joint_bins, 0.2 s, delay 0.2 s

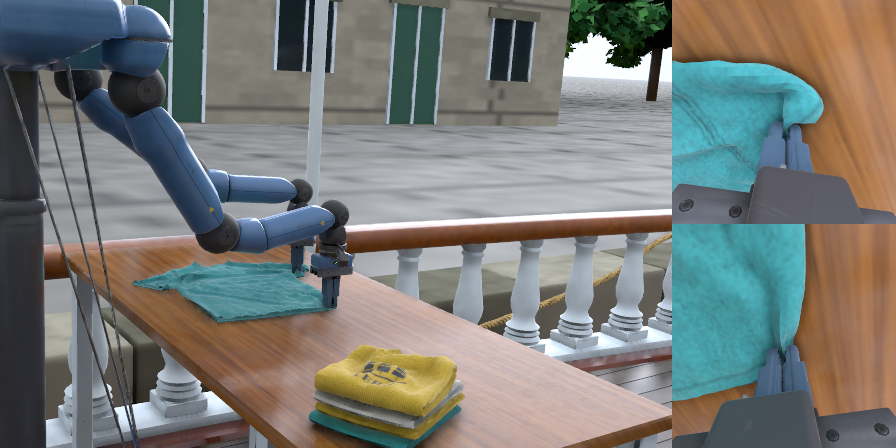R joints -4 26 74 0 -99 -82, 594 -179 15, 2 0 -100, 100 -7 2, 6. L joints -8 44 43 0 -86 60, 673 128 18, 2 0 -100, 79 -61 2, 5. Torso joints 666. Base. Camera -477 -1854 612, 53 83 -20, 85 -53 6

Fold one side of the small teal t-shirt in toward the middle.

127 122 141 127 129 128 19 127 114 161 126 116 145 19 128 128 128 128
